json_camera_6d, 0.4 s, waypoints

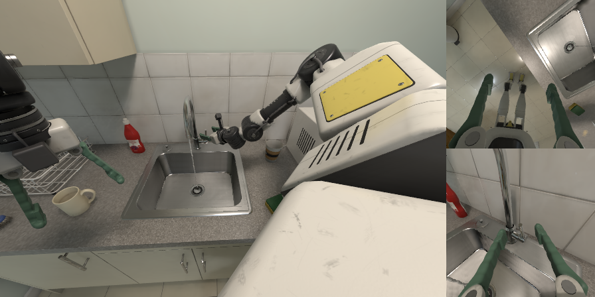R -83 -88 828, -52 -17 83, 77 -51 38, 67. L -302 102 321, 0 79 61, 67 -45 58, 124. Camera 586, 0 -79 -62
{"right": {"position": [-0.083, -0.088, 0.828], "rotation": [-0.359, -0.843, -0.401, 0.772, -0.509, 0.380], "gripper": 0.067}, "left": {"position": [-0.302, 0.102, 0.321], "rotation": [-0.738, -0.412, 0.534, 0.675, -0.453, 0.582], "gripper": 0.124}}

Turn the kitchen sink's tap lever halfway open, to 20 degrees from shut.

{"right": {"position": [-0.041, -0.092, 0.749], "rotation": [-0.357, -0.843, -0.403, 0.773, -0.509, 0.380], "gripper": 0.082}, "left": {"position": [-0.301, 0.102, 0.321], "rotation": [-0.738, -0.413, 0.533, 0.675, -0.453, 0.582], "gripper": 0.124}}
